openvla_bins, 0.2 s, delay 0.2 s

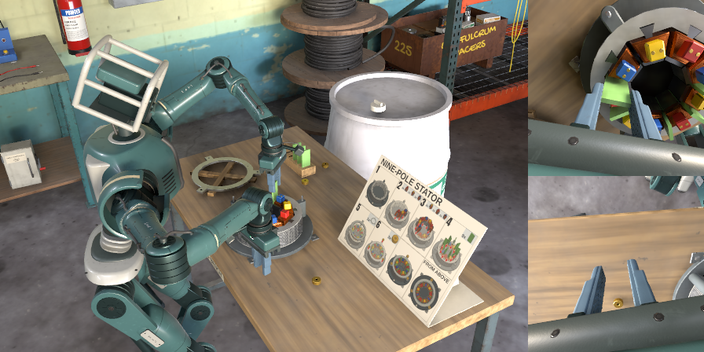R -5 237 1504, 6 85 53, -59 -40 70, 30. L 34 29 1835, 6 84 53, -40 51 -76, 33. Base. Camera 1130, -5 -85 -53

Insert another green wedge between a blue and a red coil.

128 128 128 128 128 128 69 129 136 133 128 128 128 61 128 128 128
